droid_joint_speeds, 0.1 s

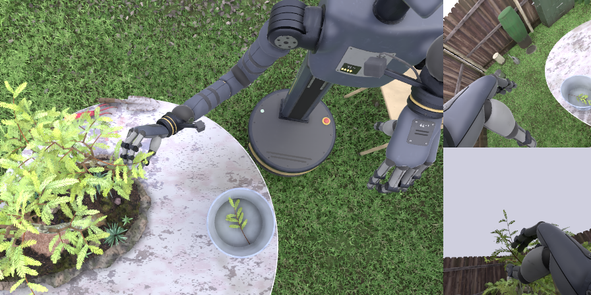R joints 0 17 39 109 -150 -2 -158, 498 -574 563, 98 -21 1, -12 -51 85, 30, tips 15 23 124, 24 69 125, 6 68 126, -10 40 66, -21 39 60. L joints 142 9 -87 79 104 -98 71, 439 -42 816, 0 0 -100, -100 0 0, 96, tips 15 12 123, 21 -106 124, 4 -106 125, -13 -107 122, -28 -104 102. Torso joints 863. Camera 612 -308 1429, -22 -5 -97, -17 99 -1

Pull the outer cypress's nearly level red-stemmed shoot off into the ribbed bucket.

[0.00, 0.00, 0.00, 0.00, 0.00, 0.00, 0.00, 0.77, 0.000, 0.012, 0.000, 0.000, -0.017, 0.000, 0.000, -0.017, 0.000, 0.000, 0.000, 0.000, 0.000, 0.000, 0.000, 0.00, 0.00, 0.00, 0.00, 0.00, 0.00, 0.00, 0.00, 0.000, 0.000, 0.000, 0.000, 0.000, 0.000, 0.000, 0.000, 0.000, 0.000, 0.000, 0.000, 0.000, 0.000, 0.000, 0.000]
